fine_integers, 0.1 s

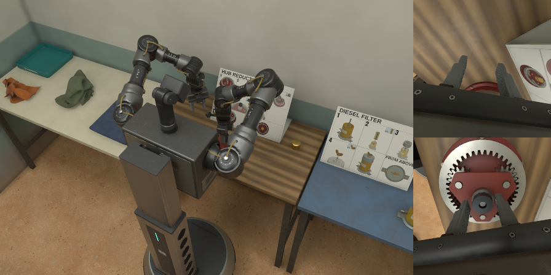R 383 -50 107, 0 0 -100, 96 28 0, 44. L 484 169 131, 0 0 -100, 76 -66 0, 50. Base. Camera -710 -721 1565, 54 39 -75, 52 -85 -6
38264,-5038,10669,18857,25084,32,4424,48442,16898,13083,-28561,-13037,50,5047,0,0,0

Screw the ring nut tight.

38303,-5064,10681,11210,29315,50,4424,48414,16873,13105,-28577,-13043,40,5047,1,1,-1
